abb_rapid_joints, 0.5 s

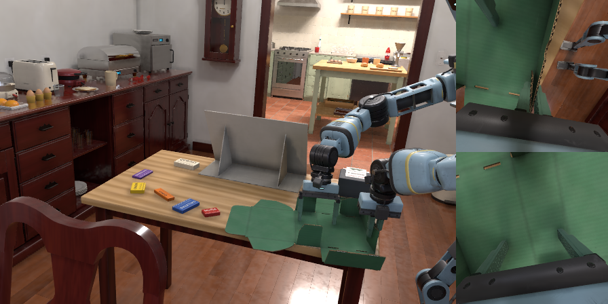R joints 89 3 -100 50 88 -59 -36, 561 4 16, 2 21 -98, 99 -11 0, 100. L joints 93 36 -105 103 73 -63 -24, 422 130 47, -1 -14 -99, -99 10 0, 9. Torso joints 460. Base. Camera 846 1183 619, 1 -95 -32, -100 -3 5
T_ROB_R: MoveAbsJ [89.0,3.0,-99.7,50.1,87.8,-59.0,-36.0], vmax, fine, tool0;
T_ROB_R: g_MoveTo 99.8;
T_ROB_L: MoveAbsJ [92.9,35.7,-105.0,103.4,73.3,-62.7,-24.0], vmax, fine, tool0;
T_ROB_L: g_MoveTo 9.2;
Set_torso [460.2];
Set_base [0.0,0.0,0.0];

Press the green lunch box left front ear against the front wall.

T_ROB_R: MoveAbsJ [88.1,2.3,-99.6,48.2,88.0,-58.6,-37.3], vmax, fine, tool0;
T_ROB_R: g_MoveTo 100.2;
T_ROB_L: MoveAbsJ [98.2,37.3,-103.9,107.8,77.4,-66.0,-23.0], vmax, fine, tool0;
T_ROB_L: g_MoveTo 14.2;
Set_torso [459.1];
Set_base [0.1,0.0,0.0];
